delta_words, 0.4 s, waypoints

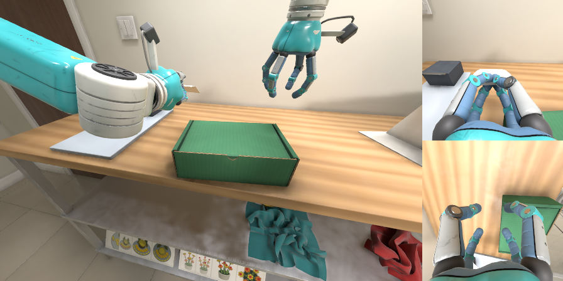R 171 73 357, 1 99 15, -78 10 -62, 55, tips 0 -34 123, 35 0 123, 0 34 123, -35 0 123. L -85 69 379, 15 9 99, 72 -69 -4, 0, tips 0 5 124, 6 0 123, 0 -7 122, -7 0 122. Base. Head 12 32. Camera 233, 0 53 85, 100 0 0

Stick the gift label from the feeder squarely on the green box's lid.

R right 0 close 1t500500500i500500500m500500500r500500500 L right 130 down 5 near 76 ccw 2t500483489i481500487m501516490r515501490 B500500500
